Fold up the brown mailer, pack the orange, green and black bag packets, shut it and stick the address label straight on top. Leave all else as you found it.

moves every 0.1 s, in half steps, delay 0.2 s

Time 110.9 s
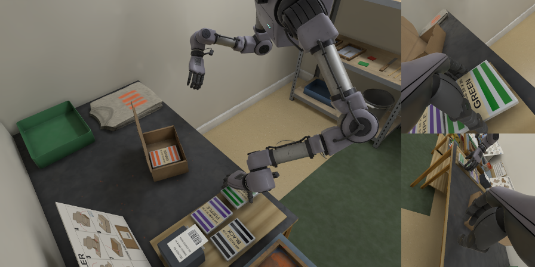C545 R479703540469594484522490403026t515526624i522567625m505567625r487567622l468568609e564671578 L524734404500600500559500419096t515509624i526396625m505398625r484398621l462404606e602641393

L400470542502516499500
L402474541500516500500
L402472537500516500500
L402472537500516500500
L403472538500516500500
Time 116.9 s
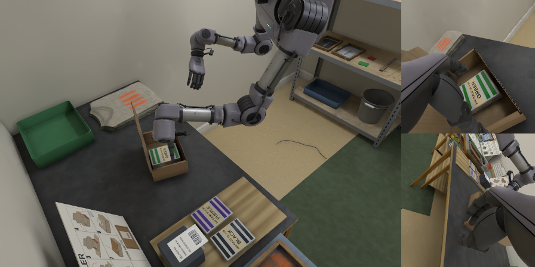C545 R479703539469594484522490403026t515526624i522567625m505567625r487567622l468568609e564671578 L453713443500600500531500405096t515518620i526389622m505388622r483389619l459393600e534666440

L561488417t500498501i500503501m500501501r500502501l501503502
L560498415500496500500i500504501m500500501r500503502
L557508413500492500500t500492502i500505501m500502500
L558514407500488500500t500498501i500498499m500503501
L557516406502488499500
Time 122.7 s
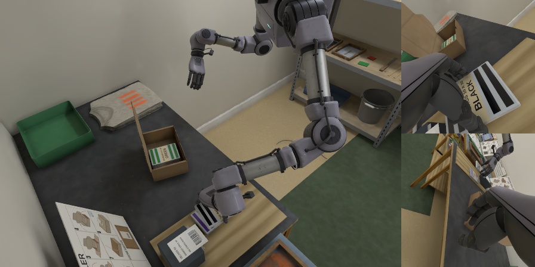C545 R479703539469594484522490403026t515526624i522567625m505567625r487567622l468568609e564671578 L497721380500600499549499413096t515512623i525400626m505401625r485401622l463409608e576644386

L443480587500512500500
L442478588500512500500
L443478590500512500500
L442480588500512500500
L442484588500510500500
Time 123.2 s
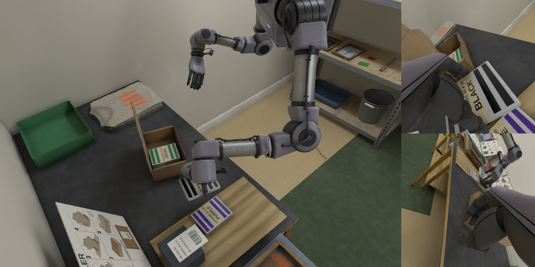C545 R479703539469594484522491403026t515526624i522567625m505567625r487567622l468568609e564671578 L481716404500600500539500408096t516512623i525400626m505401625r485401622l463408608e566657400

L440488589500508500500
L441494586500506500500t500479504i500511502r500503500
L438498585500506500500
L436502586
L435506585i500510502r500505501
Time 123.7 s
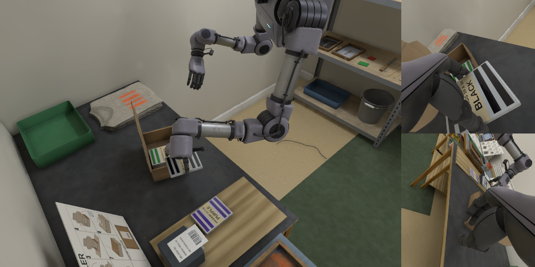C545 R479703539469594484522491403026t515526624i522567625m505567625r487567622l468568609e564671578 L465713427500600500532500405096t516512623i525400626m505401625r485401622l463408608e549666422

L435510585
L436510582
L434512583
L439512578
L463506550501502502500
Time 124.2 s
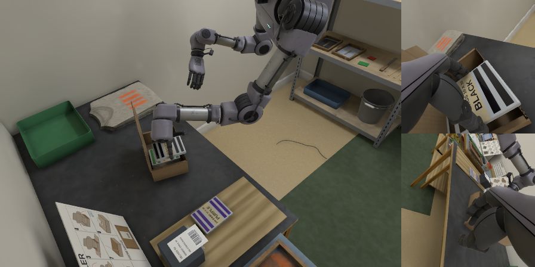C545 R479703539469594484522491403026t515526624i522567625m505567625r487567622l468568609e564671578 L448716449501600500531500405096t515512623i525400626m505401625r485401622l462408608e531665444

hold
hold
hold
L499526498t499479504i500510502r500504501
L499552498
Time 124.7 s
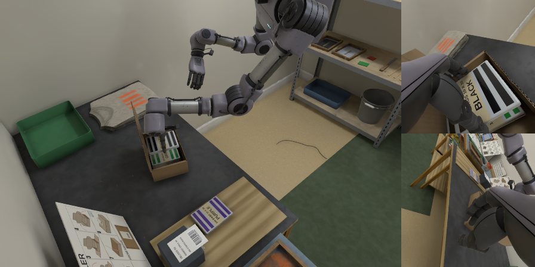C545 R479703539469594484522490403026t515526624i522567625m505567625r487567622l468568609e564671578 L441717458500600500530500405096t515512623i525400626m505401625r485401622l462408608e522661452

L502558499
L500546500
L500534500
L500526500
L500520500
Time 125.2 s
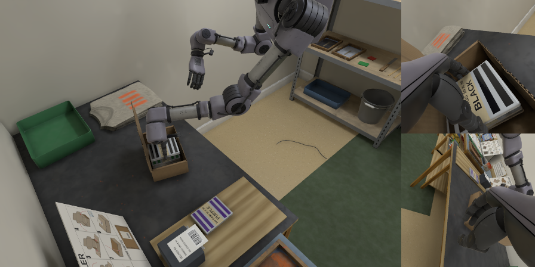C545 R479703539469594484522491403026t515526624i522567625m505567625r487567622l468568609e564671578 L441729458500600501530501405096t514512623i525400626m505401625r485401622l462407608e520659451

L500518500t501485504i500507502m500505501r500503500
L500512500t500495501i500502500m500502500r500501500l500499500
Lt500500499i500501500m500499500r500499500
Li500500499
Lt500499500m500498500r500498500l500499500
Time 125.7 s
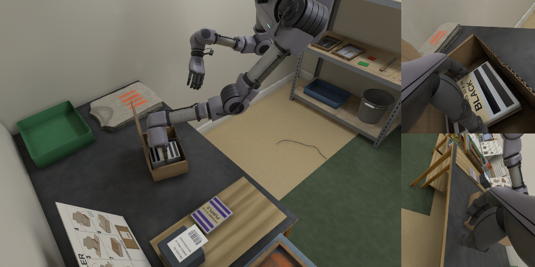C545 R479703539469594484522490403026t515526624i522567625m505567625r487567622l468568609e564671578 L441734458500600501530501405096t514514622i525400626m505401625r485401622l462407608e519658450

Lt500499500i500497499m500498500
Lt500502499i501495499m500496500r500497500l499498499
Lt500506496i501487494m500492498r499491498l499494497
Lt501507496i501487494m500490497r499490497l498492496
Lt501504498i501493496l498492496
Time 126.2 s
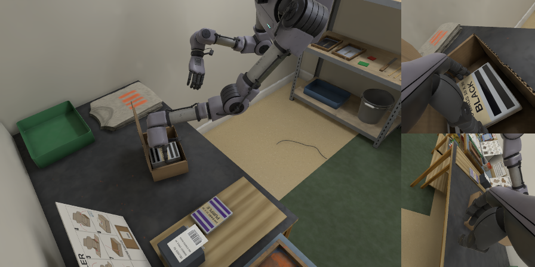C545 R479703539469594484522490403026t515526624i522567625m505567625r487567622l468568609e564671578 L441733458500600501530501405096t514516621i526398626m505397625r484397622l462406607e519658450

Lt501500500i500499499l498489494
Lt500498502r500499499l498492495
Lt500497502l499494496
Ll500498498
hold
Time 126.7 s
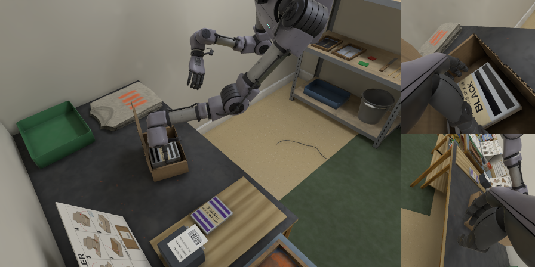C545 R479703539469594484522490403026t515526624i522567625m505567625r487567622l468568609e564671578 L441733458500600501530501405096t515520619i527389621m505388622r483389619l460395601e519658450

L500494500
L500466500l500498499
L500436500l500498499
L500422500
L504424494l499498498
L524442463
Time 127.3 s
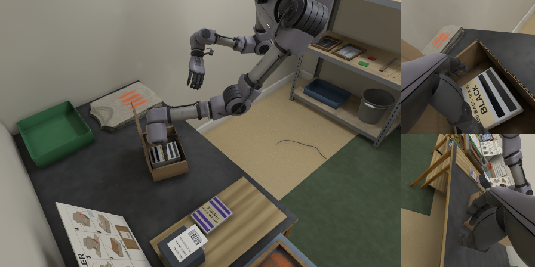C545 R479703539469594484522490403026t515526624i522567625m505567625r487567622l468568609e564671578 L441726458500600501530501405096t515518620i527389621m505388622r483388619l460395601e521660451

L550468432l500499499
L566480413
L566482413l500498499
L565480411l500498499
L564480414
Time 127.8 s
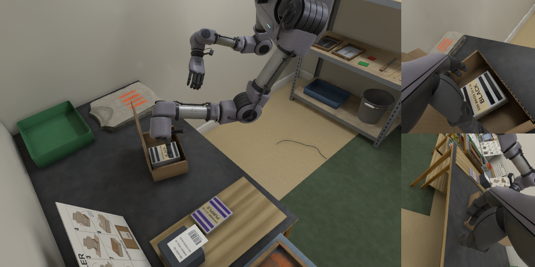C545 R479703539469594484522490403026t515526624i522567625m505567625r487567622l468568609e564671578 L450713446500600500530500405096t515518620i527389621m505388622r483388619l460396602e531665443

L564480414499500498500l499497498
L559482418
L537490450l500499499
L513496482
L500500500
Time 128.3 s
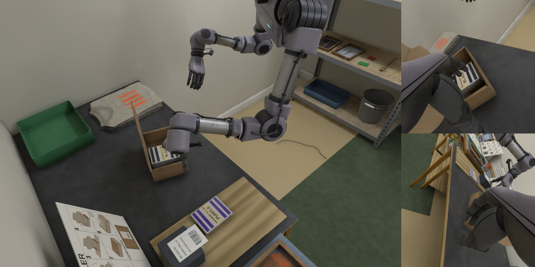C545 R479703539469594483522490403026t515526624i522567625m505567625r487567622l468568609e564671578 L467708424500600500530500405096t515518620i527389621m505388622r483388619l459392600e548666421

hold
hold
hold
B504502504
B514508515
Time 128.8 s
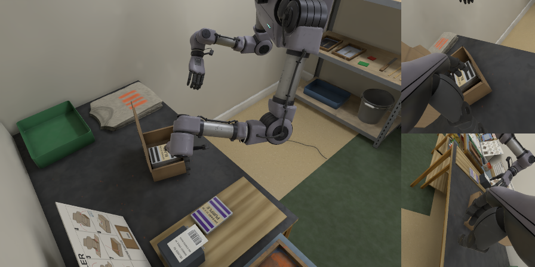C545 R479703539469594484522490403026t515526624i522567625m505567625r487567622l468568609e564671578 L469707422500600500530500405096t515518620i527389621m505388622r483388619l459393599e550665418

B527517530
B539525544
B545530551
B546530551
B540526544
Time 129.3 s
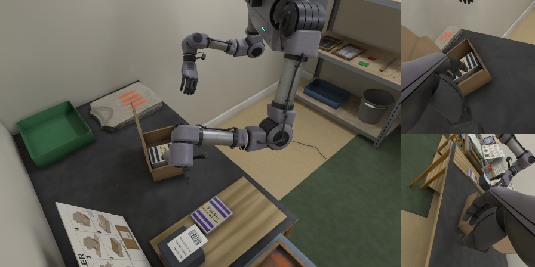C545 R468703525470594481529491405026t515526624i522567625m505567625r487567622l468568609e550671570 L467707407500600500537500407096t515518620i527389621m505388622r483388619l459393599e548665409

B529518533
B514509517
hold
hold
hold
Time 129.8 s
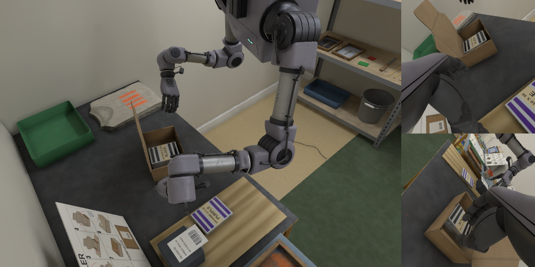C545 R450702495473594477543490410026t515526624i522567625m505567625r487567622l468568609e525671552 L466707378500600500550500413096t515518620i527389621m505388622r483388619l459393599e546665392

hold
hold
hold
hold
Lt500499501i500501501
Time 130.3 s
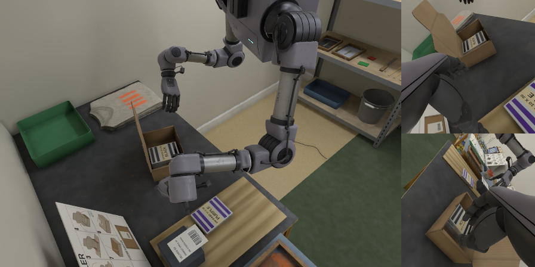C545 R451703497473594477542490410026t515526624i522567625m505567625r487567622l468568609e526671553 L466707379500600500550500413096t515518620i527389621m505388622r483388619l459393599e547665393

Lt500497502i500503502m500502501r500501501l500501501
Lt500495502i499505503m500504502r500503502l500502502
Lt500495502m500505502r500505503l501504503
Lm500503502l501504503
hold
hold
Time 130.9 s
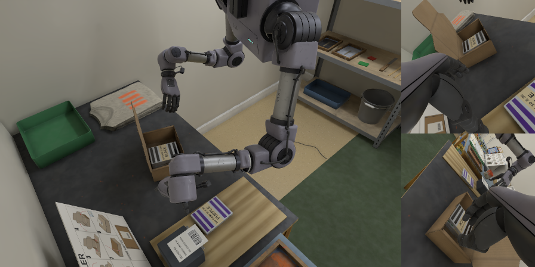C545 R451703497473594477542490410026t515526624i522567625m505567625r487567622l468568609e526671553 L466707379500600500550500413096t515513622i526394624m505393624r484392621l460396602e546665393

hold
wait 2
R487486493497512490500t500502500i500497500m500497500r500497500l501497500 L498494505511490495500t500492502i499507502m500503500r500503500l501502501
R474472484492524479500t500504500i500495500m500495500r500495500l501495500 L497490511521482492500t500489502i499509502m500506500r500505500l501504502
R465466480490530476500t500504500m500495500r500495500l501495500 L494488510526478489500i499508501m500505500r500505500
R469468482492530475500t500504500i500495500m500495500r500495500l501495500 L495488512526478489500t500495500i500504500m500505500r500505500
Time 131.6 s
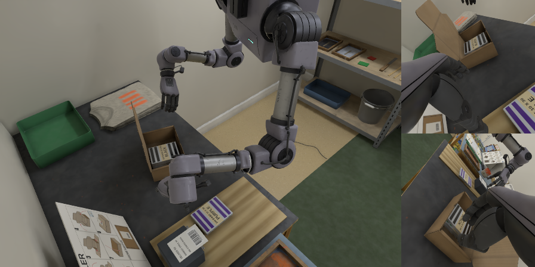C545 R450702496475594478539489409025t515527624i522567625m505567625r487567622l468567609e525671552 L466707380502600503552502415096t515511623i526396625m505394625r484394622l460398603e546665392

R470468481492530475500t500504500i500495500m500495500r500495500l501495500 L497488513526476489500t500497500i500503500m500505500r500505500
R470466481490528476500i500495500m500495500r500495500l501495500 L497488513526476489500t500497500i500504500m500505500r500505500
R471468483491528478500t500504500i499495500m500495500r500495500l501495500 L497490513526478489500t500496500m500505500r500505500l499497498
R467468483492530475500t500504500i499495500m500495500r500495500l501495500 L497490513526478489500i500503500m500505500r500505500
R468468481492530475500t500504500i499494500m500495500r500495500l501495500 L499490512526476489500t499496500i500503500m500505500r500505500
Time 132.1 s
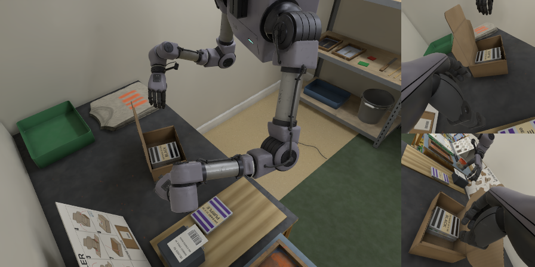C545 R442692490492596474507475404010t515533624i521558625m505558625r488558622l470558609e515671552 L465703384509595529571515431079t515499625i525407626m505403625r485403622l461401605e548663388

R469466482490530476500t500504500i499494500m500495500r500495500l501496500 L497488513527476491500t499496500i500503500m500505500r500505500l500499500
R471468483491530478500t500504500 L498490514526476489500i500503500m500505500r500505500
R471470483493528477500t500504500i500498499 L500492513526478489500t500497500i500503500m500505500r500505500
R470468481492528475500t500505500 L500490513526478489500t500497500i500503500m500505500r500505500
R469468482490530476500t501509497i500495498m500497499 L497488513526478489500t500497500i500504500m500505500r500505500
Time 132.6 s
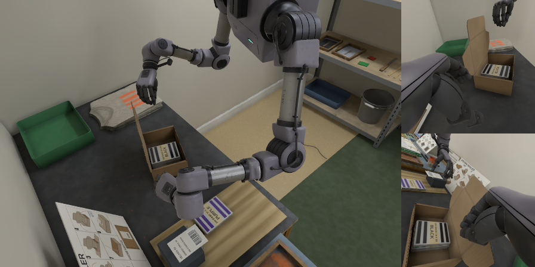C545 R434683485505594467474470408000t515539624i521551626m505551626r489551622l471552610e508671550 L465700389509585553585521452068t515494625i524411626m505411625r485411622l460398603e552661385

R469468484490530476500t501504499i500499500m500499500 L498490514526476489500t500497500m500505500r500505500
R469468484493530477500t501503499i500501500 L500492513527476491500t500497500i500504500m500505500r500505500
R470468481493530477500i500501500 L500492513527476491500t500497500i500504500m500505500r500505500
R470468481490530476500t501504499i500499499m500500499 L497490513526478489500t500497500i500504500m500505500r500505500
R471470483490530476500t501503499i500500499 L498490514526478489500t500497500i500504500m500505500r500505500
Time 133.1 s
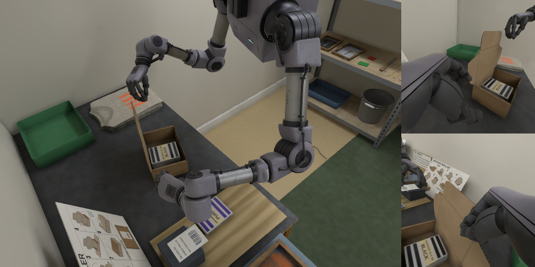C545 R427676481516590458447472420000t514540625i521550625m505550626r489551622l471552610e502671544 L464697393504571571594521474058t515490625i524416626m505418625r486418622l460398603e557661385

R469468484493530477500 L498490514524478490500t500497500i500505500m500505500r500505500
R471470483493530477500t501504499i500501500 L502496508515486495500t500497500i500505500m500505500r500505500
R471468483492530475500 Lt500497500i499506500m500505500r500505500
R471470483492528475500t501505498i500501500 Lt500497500i499506500m500505500r500505500
R474472484491526478500t501504498 Lt500496500i499506500m500505500r500505500
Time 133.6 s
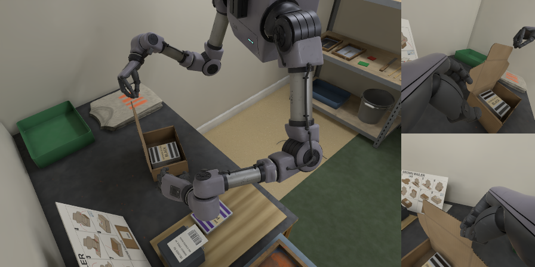C545 R420667476522581446422481440000t514539625i521549625m505550625r489551622l471552610e497670536 L464694396495555584599516495046t515486625i523423626m505426625r487426622l460398603e564661385

R484482490495518487500 Lt500496500i499506500m500505500r500505500
Rt501505499m500499500 Lt500496500i499507500m500505500r500505500
R499498498t501505499 Lt500496500i499507500m500505500r500505500
R500500500 Lt500496500i499507500m500505500r500505500
Lt500495500i499507500m500505500r500505500
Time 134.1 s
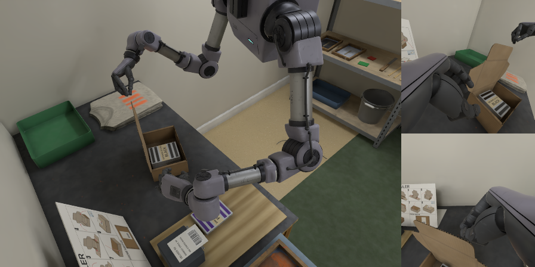C545 R415661472524575438410492456000t514539624i521549625m505550625r489551622l471552610e493669529 L464694396494554584599517496032t515481625i522433626m505434625r488434622l460398603e564661385

Lt500495500i499507500m500505500r500505500
R501500502 L501500502t500495500i499507500m500505500r500505500
R501500502 L500500504t500495500i499507499m500505500r500505500
Lt500495500i499506499m500505500r500505500
Rt500504499i500502500 Lt500495500m500506500r500505500
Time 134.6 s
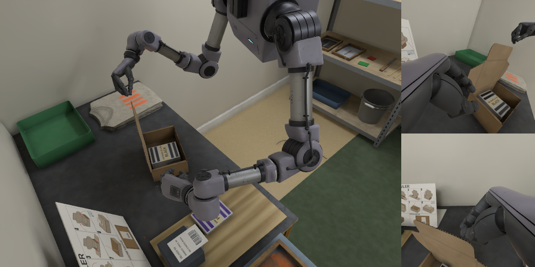C545 R415661472523575438410492456000t514539624i521549625m505549625r489551622l471552610e493669529 L464694397495554584599517496015t515473625i521445626m505443626r488443622l460398603e564661385

Rt500504498i500502500 Lt500495500r500504500
Ri500502500 Lt500495500
Ri500502500 Lt500495500
R502506499 L495500498504496498500t500495500
R504522494 L478506500516490496500t500494500
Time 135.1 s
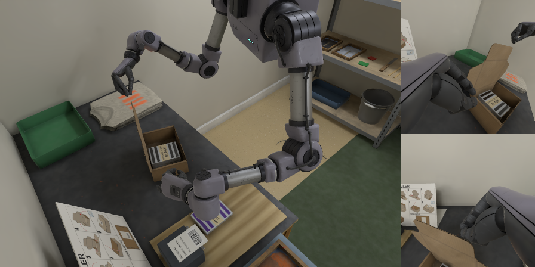C545 R415661473523575438410492456000t514539624i521549625m505549625r489551622l471552610e493669529 L464694397494554584599517496002t515466625i521450625m505449626r489449622l460398603e564661386

R505536488i500502500 L462512501526486494500t500494500
R507540487 L456514502529484494500t500497499i500501500m500501500
R513536491499500503500i500502500 L457512499529482494500t501487495i499507497m500504498
R527526500498500505500i500502500 L458512501528482493500t503476489i499514494m500507496l500501501
R538516508497500508500t501507498i500496498m500497499r500496500l501496500 L458514501528484493500t503478491i499512495m500505497
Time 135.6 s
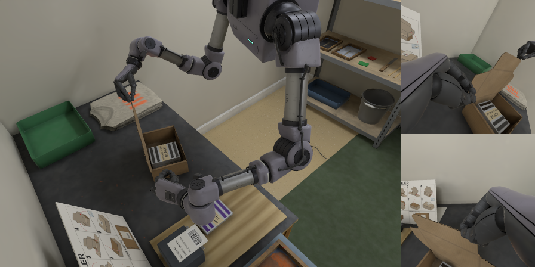C545 R416668470523575438411491456000t514539624i521549625m505549625r489551622l471552610e497670527 L455696397487539591599512509000t515460625i521449626m505450626r489449622l460398603e558663388

R547516512496500509500t501508498m500495499 L459514503529484494500t502488495i499508497m500503498
R548520511496500513500t501509498i500495498 L460514500528482493500t501498499i500503499m500501500l500499499
R548528511496500518500t501511497i500495498r500498499 L461514502528482493500t501500499i500502499m500500501
R546538510494500523500t500513496i500494498m500495498 L465512502524484494500m500500501
R541548510491500527500t501515495r500497499 L482506500513492495500m500500499
